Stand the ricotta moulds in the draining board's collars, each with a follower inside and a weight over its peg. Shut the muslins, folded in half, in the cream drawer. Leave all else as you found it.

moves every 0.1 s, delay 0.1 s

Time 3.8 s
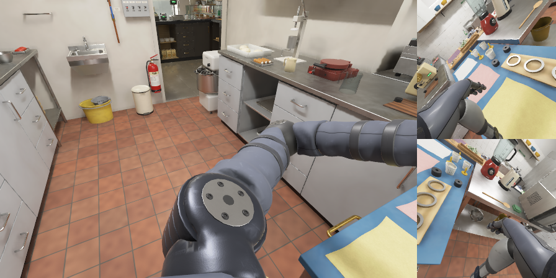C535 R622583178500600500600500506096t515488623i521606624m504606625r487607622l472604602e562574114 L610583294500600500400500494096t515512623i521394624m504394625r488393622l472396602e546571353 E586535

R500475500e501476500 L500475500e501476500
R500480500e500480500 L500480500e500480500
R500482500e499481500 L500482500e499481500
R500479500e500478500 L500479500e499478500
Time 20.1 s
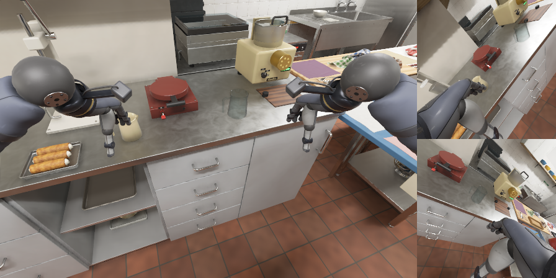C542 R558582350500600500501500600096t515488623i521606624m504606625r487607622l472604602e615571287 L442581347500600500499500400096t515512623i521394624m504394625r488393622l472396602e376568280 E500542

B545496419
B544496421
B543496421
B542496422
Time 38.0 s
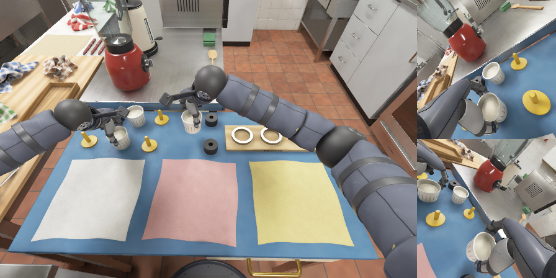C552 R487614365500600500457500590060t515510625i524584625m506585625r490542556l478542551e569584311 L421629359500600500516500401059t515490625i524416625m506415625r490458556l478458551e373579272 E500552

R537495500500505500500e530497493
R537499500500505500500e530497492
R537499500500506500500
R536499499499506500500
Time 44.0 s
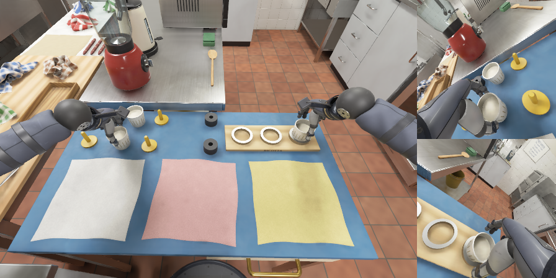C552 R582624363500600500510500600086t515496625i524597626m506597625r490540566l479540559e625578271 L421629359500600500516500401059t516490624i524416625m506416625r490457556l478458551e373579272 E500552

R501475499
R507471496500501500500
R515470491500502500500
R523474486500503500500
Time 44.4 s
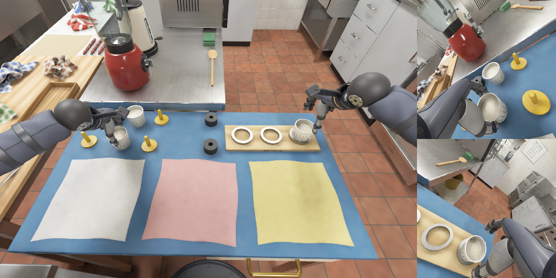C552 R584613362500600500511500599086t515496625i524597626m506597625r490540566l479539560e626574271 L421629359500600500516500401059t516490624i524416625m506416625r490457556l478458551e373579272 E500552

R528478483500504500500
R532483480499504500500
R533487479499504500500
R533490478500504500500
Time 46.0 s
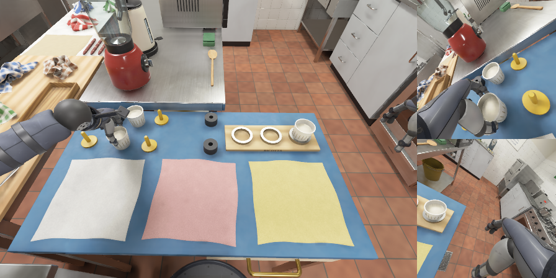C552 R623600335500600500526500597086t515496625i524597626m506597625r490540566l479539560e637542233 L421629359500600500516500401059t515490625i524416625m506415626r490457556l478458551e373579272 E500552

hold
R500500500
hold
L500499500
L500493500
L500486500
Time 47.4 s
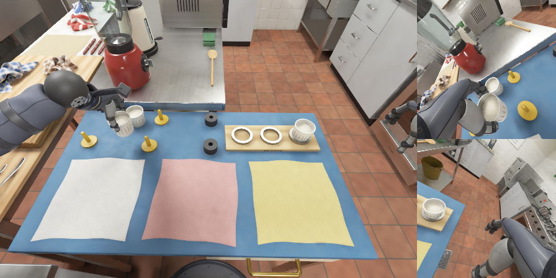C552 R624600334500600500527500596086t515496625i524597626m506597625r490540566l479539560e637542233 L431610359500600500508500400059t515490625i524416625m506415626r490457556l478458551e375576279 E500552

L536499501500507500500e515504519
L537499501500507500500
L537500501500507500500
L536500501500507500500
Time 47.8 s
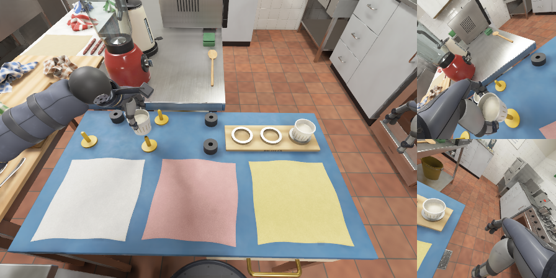C552 R624600334500600500527500596086t515496625i524597626m506597625r490540566l479539560e637542233 L449609359500600500496500400059t516490624i524416626m506415626r490457556l478458551e384579290 E500552

L536500501500507499500
L537500501500507499500
L537499501500507500500t499491500
L537499501501507500500
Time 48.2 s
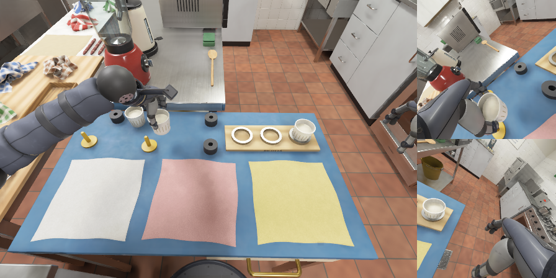C552 R624600334500600500527500596086t515496625i524597626m506597625r490540566l479539560e637542233 L462609360500600500487500401059t516490624i524416626m506415626r490457556l478458551e391581295 E500552

L537500501501507500500e523501517
L537500501500506500500e524500517
L537499501500506500500e526500516
L537500501500506500500
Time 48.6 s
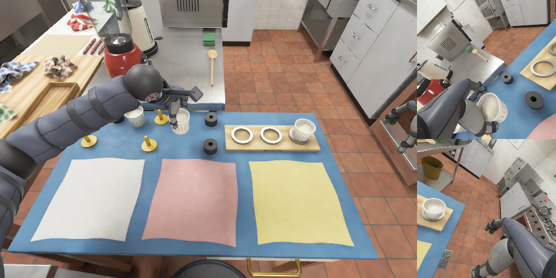C552 R624600334500600500527500596086t515496625i524597626m506597625r490540566l479539560e637542233 L478609360500600500477500403060t515490625i524416626m506415626r490457556l478458551e402582303 E500552

L537500501500507499500
L537500501500507499500
L537499501501506500500
L538500502501506500500
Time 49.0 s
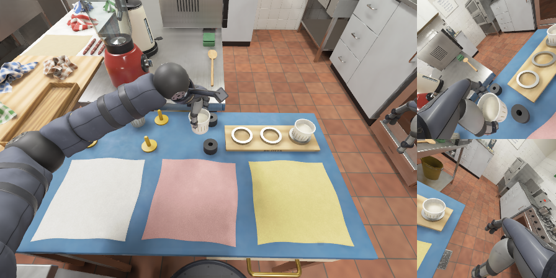C552 R624600334500600500527500596086t515496625i524597626m506597625r490540566l479539560e637542233 L494610361500600499468500405059t515490625i524416626m506415626r490457556l478458551e413583308 E500552

L538500502500506500500
L538500501500506500500
L537500501500506499500e529494509
L537500501500506499500
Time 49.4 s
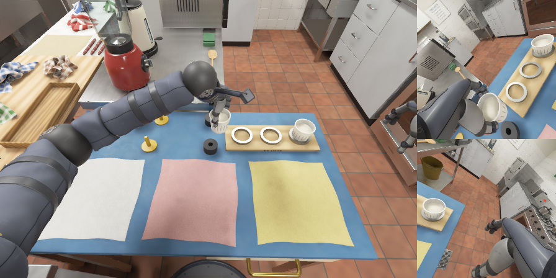C552 R624601334500600500527500596086t515496625i524597626m506597625r490540566l479539560e637542233 L510610361500600500460500409059t515490625i524416626m506415626r490457556l478458551e427582312 E500552

L537499502501505500500
L538500501501505500500
L538501501500506500500
L538500502500506499500
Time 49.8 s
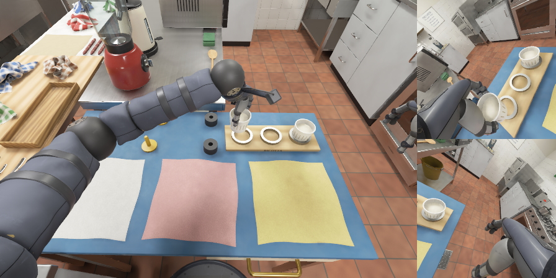C552 R624600334500600500527500596086t515496625i524597626m506597625r490540566l479539560e637542233 L526610362500600500452500412059t515490625i524416626m506415626r490457556l478458551e440580315 E500552

L537501502500505499500e529484504
L535502502501505500500e527477505
L532503502501504500500e525475504
L529505502500504499500e524479502
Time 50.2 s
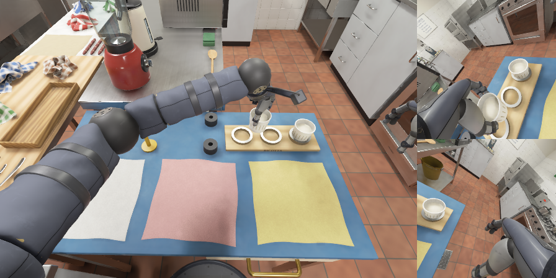C552 R624600334500600500527500596086t515496625i524597626m506597625r490540566l479539560e637542233 L542611363500600500445500416059t515490625i524416626m506415626r490457556l478458551e453574316 E500552

L525507502500503499500e522483500
L521508502500503500500e521487498
L514510501e515495497
L508513500e509502497
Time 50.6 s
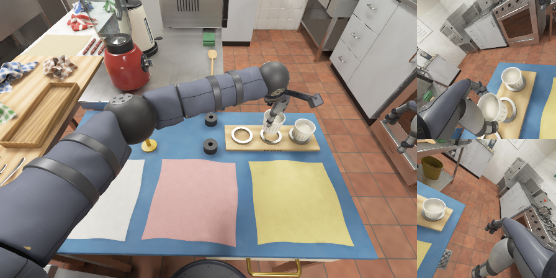C552 R624600334500600500527500596086t515496625i524597626m506597625r490540566l479539560e636542233 L554614364500600500441499419059t515490625i524416626m506415626r490457556l478458551e463566316 E500552

L503513500e504507497
L500510500e501506498
L499505500
hold
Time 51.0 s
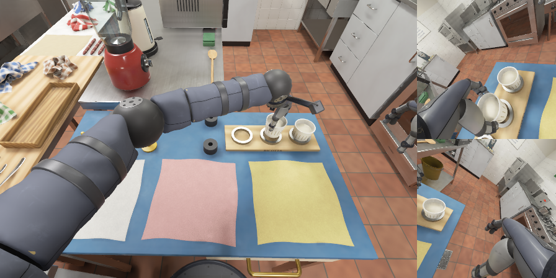C552 R624600334500600500527500596086t515496625i524597626m506597625r490540566l479539560e636542233 L556619364500600500441499420059t515490625i524416626m506415626r490457556l478458551e466568315 E500552

hold
hold
L499503499
L499508499
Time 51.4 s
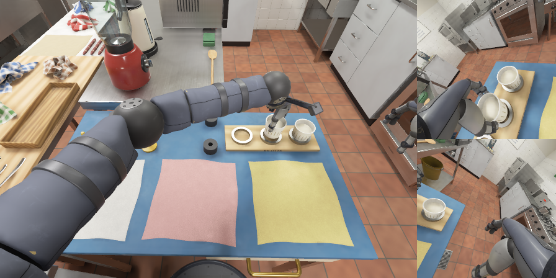C552 R624601334500600500527500596086t515496625i524597626m506597625r490540566l479539560e636542233 L556620364500600500441500420059t515490625i524416626m506415626r490457556l478458551e466569315 E500552

L499510500
L499509500
L500508500
L500506500
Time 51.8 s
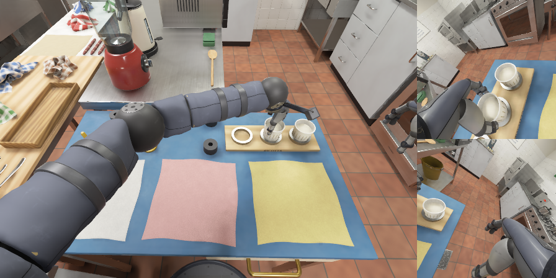C552 R624601334500600500527500596086t515496625i524597626m506597625r490540566l479539560e636542233 L555625364500600500441500420059t515490625i524416626m506415626r490457556l478458551e466571314 E500552

hold
hold
hold
L499500499t500495500i500502500m500502500
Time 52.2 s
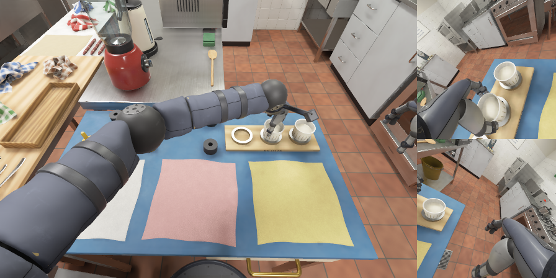C552 R624601334500600500527500596086t515496625i524597626m506597625r490540566l479539560e637542233 L556625364500600500441500420059t515490625i524416626m506415626r490457556l478458551e466572314 E500552

Lt499500500i500501500m500501500
Lt500502500i500498500m500499500
Lt500503500i500497500m500497500
Lt500504500i500496500m500496500
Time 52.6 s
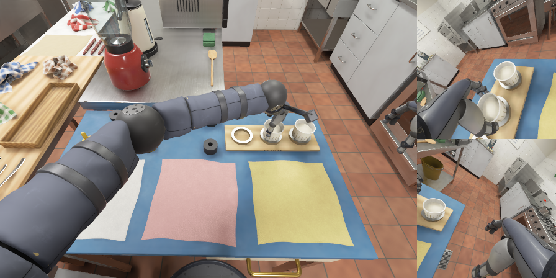C552 R624601334500600500527500596086t515496625i524597626m506597625r490540566l479539560e636542233 L555626364500600500441500420064t515492625i524414626m506414626r490457556l478458551e466572314 E500552

Lt500508500i500493500m500492500r500501502l500501501
Lt500509500i500492500m500491500r500500504l501503503
Li500494500r500501503l501502505
Lr500502506
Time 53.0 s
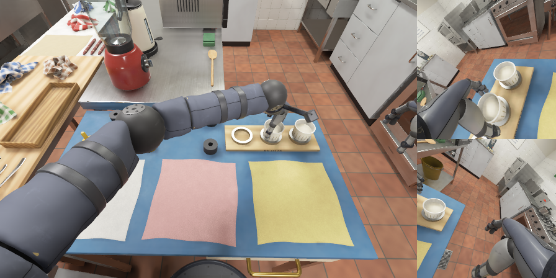C552 R624601334500600500527500596086t515496625i524597626m506597625r490540566l479539560e637542233 L555626364500600500441500420080t515501625i524406626m506405626r490458559l478461553e466572314 E500552

Ll500500502
Lr500501505l500500502
L500500500r500500502
Lr500500502l500500502
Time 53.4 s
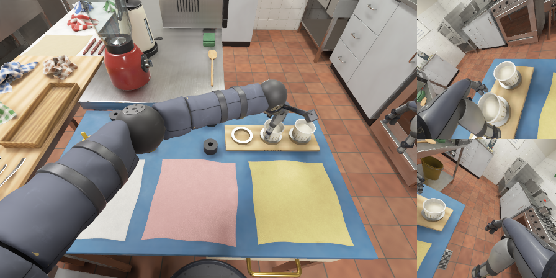C552 R624601334500600500527500596086t515496625i524597626m506597625r490540566l479539560e637542233 L555626364500600500441500420084t515502625i524404626m506403626r490460565l478461557e466572314 E500552

hold
Ll501500502
L500496500
L500490500
L499482500
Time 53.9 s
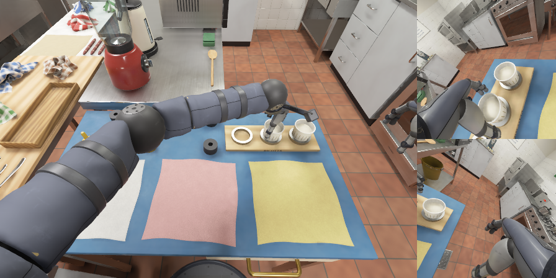C552 R624601334500600500527500596086t515496625i524597626m506597625r490540566l479539560e637542233 L556625364500600500441500420084t515502625i524404626m506403626r490460566l479461559e466571314 E500552

L498476500
L489474501
L476477503500498500500e474486509
L464482505500497500500e463485510
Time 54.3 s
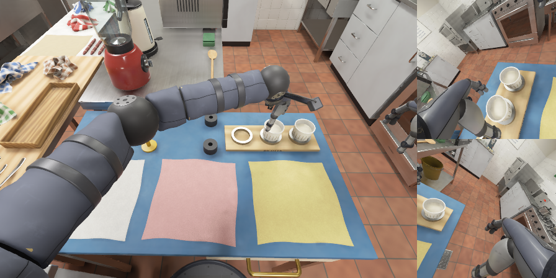C552 R624601334500600500527500596086t515496625i524597626m506597625r490540566l479539560e636542233 L552615364500600500441500419084t515502625i524404626m506403626r490460566l479461559e463568316 E500552

L458488505500497500500e459490508
L455494506500497500500e459497505
L455497506499497500500e459500502
L456499506499497500500e462500500
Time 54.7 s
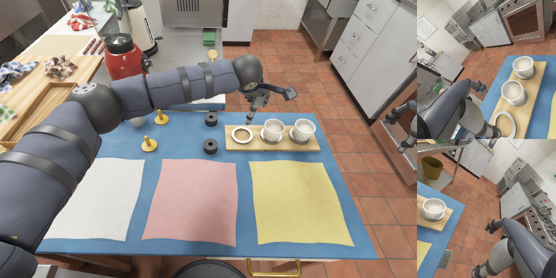C552 R624600334500600500527500596086t515496625i524597626m506597625r490540566l479539560e637542233 L535610367500600501445501417084t515502625i524404626m506403626r490460566l479461559e447563319 E500552

L456500507500496500500e461501497
L455500508500496500500e463499496
L455501508500497500500
L456501508500497501500
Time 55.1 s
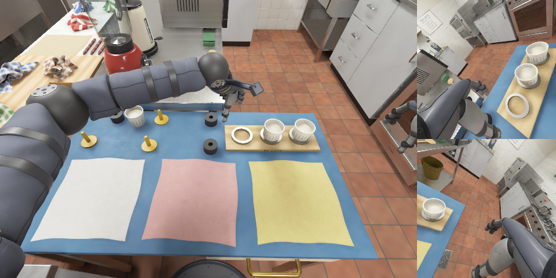C552 R624600334500600500527500596086t515496625i524597626m506597625r490540566l479539560e637541233 L516610370500600500449501414084t515502625i524404626m506403626r490460566l479461559e430563319 E500552

L456501508499497501500
L456500508499497500500
L456500508500497500500
L456500509500497500500e470497488
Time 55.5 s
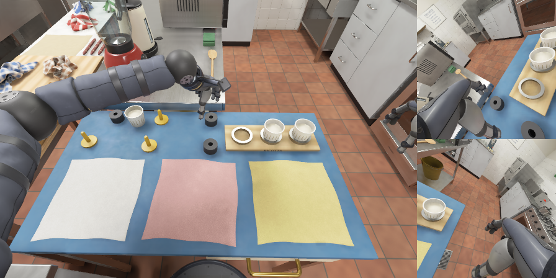C552 R624600334500600500527500596086t515496625i524597626m506597625r490540566l479539560e636542233 L497610373500600500453500412084t515502625i524404626m506403626r490460566l479461559e415564315 E500552

L455501509500497500500e471497487
L455501509500497500500e472497486
L456501508500497500500
L456500508500497500500
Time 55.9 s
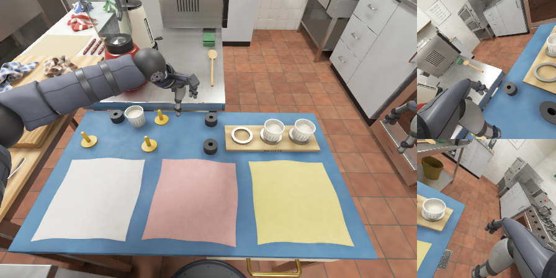C552 R624601334500600500527500596086t515496625i524597626m506597625r490540566l479539560e637542233 L478611377500600500457500410084t515502625i524404626m506403626r490460566l479461559e403563309 E500552

L456501508500497500500
L455501508
L455501508500498500500
L455501508500497500500
